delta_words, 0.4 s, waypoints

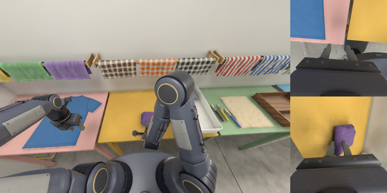R 23 655 308, -4 69 72, -3 -72 69, 25. L -375 520 221, 0 100 -1, 100 0 5, 48. Base. Head -3 49. Camera 691, 0 75 66, 100 0 0

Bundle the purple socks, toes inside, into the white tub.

R right 2 up 9 near 20 tipnear 8 cw 5 open 6 L right 0 B500500500 E499500
